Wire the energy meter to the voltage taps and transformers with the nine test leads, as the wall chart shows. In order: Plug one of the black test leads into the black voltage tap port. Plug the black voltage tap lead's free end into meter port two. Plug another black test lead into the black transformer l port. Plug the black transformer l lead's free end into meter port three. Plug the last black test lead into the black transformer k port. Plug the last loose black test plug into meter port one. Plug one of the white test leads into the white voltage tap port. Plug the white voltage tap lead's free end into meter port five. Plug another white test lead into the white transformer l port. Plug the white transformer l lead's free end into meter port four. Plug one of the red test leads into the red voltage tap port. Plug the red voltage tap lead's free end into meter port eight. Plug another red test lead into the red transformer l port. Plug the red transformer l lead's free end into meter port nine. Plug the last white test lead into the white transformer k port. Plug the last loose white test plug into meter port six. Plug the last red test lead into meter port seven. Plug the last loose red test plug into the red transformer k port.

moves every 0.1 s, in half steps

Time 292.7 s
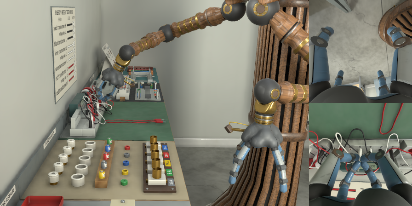C514 R434612715453588504438470427011t500482673i513500671m500513671r488500670e521528800 L592625525500600500452500588195t500610679i610500679m500390679r390500679e686561572

R578474484501498466500t500495504i503502504m500502504r496501504
R580492483500498463500t500488507i516502509m500515509r484501509e489488491
R580502483498500462500t500494503m500510505r490500505e487492486
R580506483499500461500t500496503i509500504
R581510481499498461500t500499501i504500502
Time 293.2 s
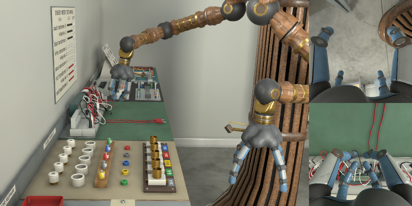C514 R458608710486599503432492427031t500474678i524500678m500524678r476500678e519525798 L592625525500600500452500588195t500610679i610500679m500390679r390500679e686561572

R581512481499498461500
R579514485501500462500
R578518484501500462500e489518474
R576524483499498461500e490522472
R573526483500498463500e495528472
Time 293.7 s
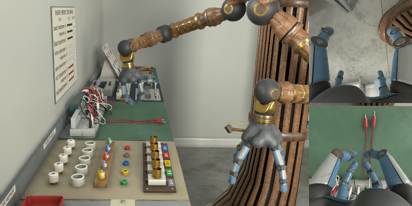C514 R478612705517598503434514426032t500474679i526500679m500525679r475500679e517530793 L592625525500600500452500588195t500610679i610500679m500390679r390500679e686561572

R567526487500500470500e501532478
R560526487499500477500e504530484
R546522491
R531516494500500496500
R516508500
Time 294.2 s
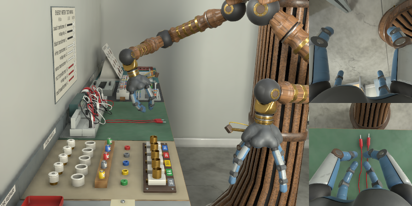C514 R495619701537593503439527426032t500474679i526500679m500525679r475500679e518537790 L592625525500600500452500588195t500610679i610500679m500390679r390500679e686561572

R506502501
hold
hold
R515498502498502499500
R532500504499504497500
R547504506499508497500
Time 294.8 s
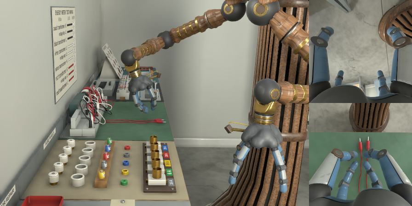C514 R498619702538592502438527427032t500474679i526500679m500525679r475500679e520538791 L592625525500600500452500588195t500610679i610500679m500390679r390500679e686561572

R556510506499510497500
R553524507499510497500e528522520
R545540505500510496500e525526512
R529546502e519526503
R511542501498502499500e511520497
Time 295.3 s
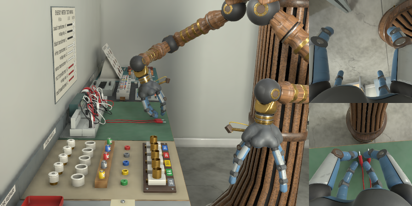C514 R510627702541591498433529432032t500474679i526500679m500525679r475500679e527545795 L592625525500600500452500588195t500610679i610500679m500390679r390500679e686561572

R503532502
R501520503t500503500i498500500m500498500r502500500
R502508501t500505500i495500500m500496500r504500500
R503504499t500505500m499496501
Rt500505500i495500500m499496501r504501501
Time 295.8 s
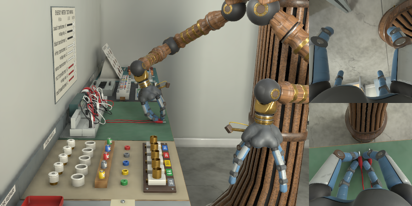C514 R510632702541591498432528432025t500478679i523500679m501522678r478499678e528547795 L592625525500600500452500588195t500610679i610500679m500390679r390500679e686561572

R503504499t500505500i495500500m499496501r504502501
R505506498t500505500i495500500m499499500r499502500
Rt500505500i495500500m499501500
R507506499t500505500i495500500
R504506500t500501499i498500499m499499500r501503500
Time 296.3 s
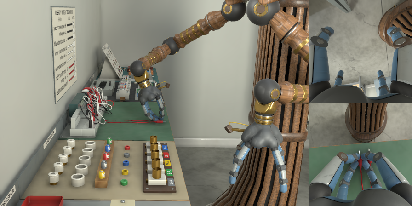C514 R510632702541591498432528432014t500485679i516500679m501519678r480497678e528547794 L592625525500600500452500588195t500610679i610500679m500390679r390500679e686561572

Rt500503498i495500497m499494498r506502498
R504504500t500504497i494500496m499493497r508502497
R504496500i496500497
R505486498r506502497
R506470490500496496500t500502499i499500499m498495498r504503498
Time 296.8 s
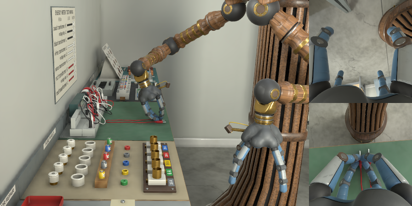C514 R511631701541591498433529432010t500488677i511501676m502517678r482497677e528547794 L592625525500600500452500588195t500610679i610500679m500390679r390500679e686561572

R506462481500494491500r503503498
R507476472500492491500
R509496466500494491500r504503498
R508508477498496495500
R505514491
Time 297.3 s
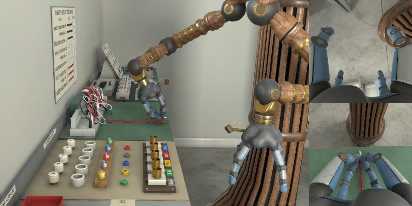C514 R512627694547588500439533428010t500488677i511501676m502517678r482497677e523547787 L592625525500600500452500588195t500610679i610500679m500390679r390500679e686561572

Rt500502499m498494497
Ri498499499
hold
hold
R497500501501500489500t500501499i500499499m498495497
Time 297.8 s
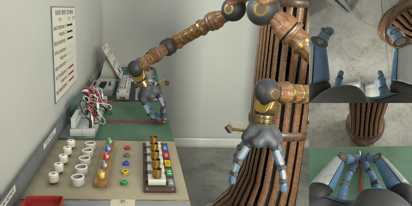C514 R513628694547588500439533428010t500488677i510501676m502517678r482497677e523548787 L592625525500600500452500588195t500610679i610500679m500390679r390500679e686561572

R495502502501500478500t500497500i504499501m498499499r501503500e484502471
R493506501499500472500t500493501i508499502m498502500r498503501
R493506501501500473500t500492501i509499503m498504501r497503501
R495510502500500479500r497503502
R496512503499500486500t500499501i502500501r498503501
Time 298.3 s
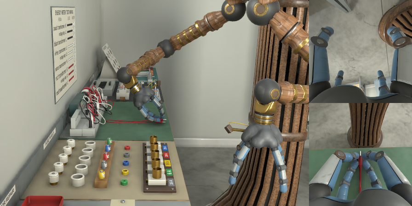C514 R511629694566575500448546428021t500480678i519500678m502520678r480499678e520550778 L592625525500600500452500588195t500610679i610500679m500390679r390500679e686561572

R501510503499500493500t500506498i493500497m498493497r507502497
R501504503501500498500t500513494i483500491m499483491r517501490
Rt500518489i475500484m499474484r525501484
R502496501t500512493i482500489m498480488r520502488
R502494501t500506497i490500495m496488494r512503494
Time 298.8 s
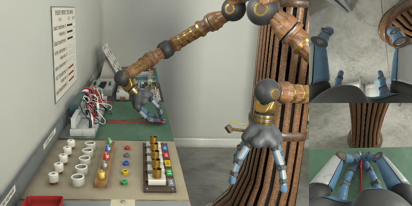C514 R511630694569573501450548428009t500487675i512500675m503515676r484498676e519551776 L592625525500600500452500588195t500610679i610500679m500390679r390500679e686561572

R501490503t500506497i490500494m495487493r514503493
R502484505t500508496i488500493m495484491r516503491
R502478508t500508495i487500492m495483490r517503490
R497474514r518504489
R488472521t500509494i486499491m495482489e492476514
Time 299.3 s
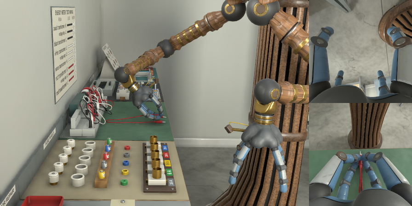C514 R510626695568573501449548429009t500487676i512500675m503516677r484498677e519549778 L592625525500600500452500588195t500610679i610500679m500390679r390500679e686561572

R482472524r519504488e481460514
R477472526i485499490m495481488e475452511
R484482516t500509494r520504487e484468505
Rt500510494i484499490m494480487
Rr521505487
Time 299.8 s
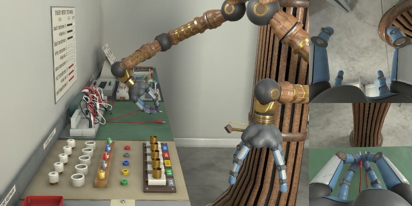C514 R506621700569573501449548429009t500487675i512500675m503516676r484498676e516541781 L592625525500600500452500588195t500610679i610500679m500390679r390500679e686561572

Ri483499489
Rt500511493m493479486r522505486
Rm493478486
R501496503i482499488m493478485r523505485
R495484504t500512493i481499488m493477485
R489472508499500502500
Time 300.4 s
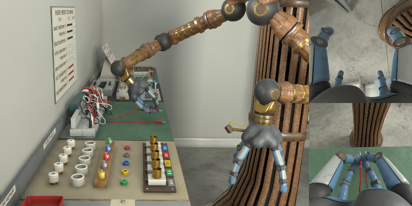C514 R505619700569573501449548428009t500487675i512500675m502515676r484498676e516540781 L592625525500600500452500588195t500610679i610500679m500390679r390500679e686561572

R471462516501500507500r524506485
R453456522498500515500
R444460524497500526500e493454528
R443466525498500533500
R443470525498500537500m492477485r524507484
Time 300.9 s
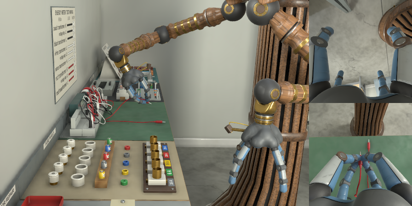C514 R492610705554584500442537428008t500488676i511500675m502515676r484498676e514530788 L592625525500600500452500588195t500610679i610500679m500390679r390500679e686561572

R444472524498500537500
R443474521498498537500
R443478521498498537500e509468533
R442480523498500540500e511468534
R442482523497500539500i482498488m491476484r525507483e516476534
